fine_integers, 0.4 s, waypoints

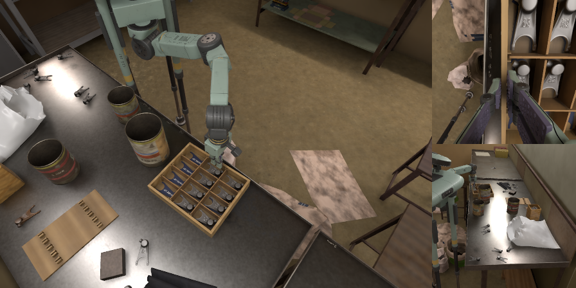R 850 90 47, -1 0 -100, 53 -85 0, 8. Base. Camera 1289 -86 840, -53 20 -82, 37 93 -1
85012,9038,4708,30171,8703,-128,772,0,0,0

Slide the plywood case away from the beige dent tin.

87455,8429,4809,29933,9476,53,23,0,-2,-4
